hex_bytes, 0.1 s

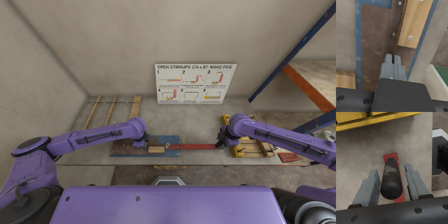R 293 603 215, 0 100 0, 0 0 -100, 46. L -140 630 215, 0 100 0, 0 0 -100, 3. Base. Head 0 55. Camera 683, 0 82 57, 100 0 0

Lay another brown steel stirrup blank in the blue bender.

80080080080080080082A80C80C835800800800FFF800800800800800
